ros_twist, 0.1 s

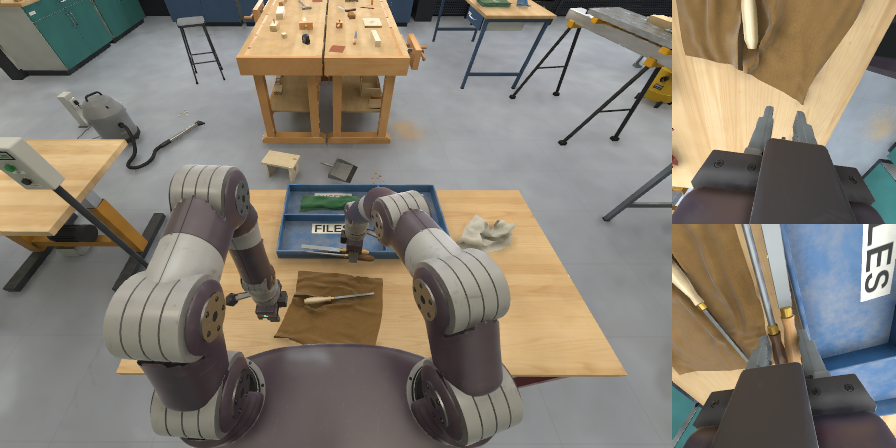R 499 -61 893, 1 0 -100, 99 -13 1, 40. L 291 177 906, 0 0 -100, -100 0 0, 31. Base. Head 0 52. Camera 18 0 1679, 61 0 -79, 0 -100 0

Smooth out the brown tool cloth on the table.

right_twist: {linear: {x: 0.000, y: 0.000, z: 0.000}, angular: {x: 0.00, y: 0.00, z: 0.00}}
right_gripper: {position: 0.033}
left_twist: {linear: {x: 0.000, y: 0.000, z: 0.000}, angular: {x: 0.00, y: 0.00, z: 0.00}}
left_gripper: {position: 0.031}
cmd_vel: {linear: {x: -0.036, y: 0.000}, angular: {z: 0.00}}
head: {pan: 0.00, tilt: 0.00}
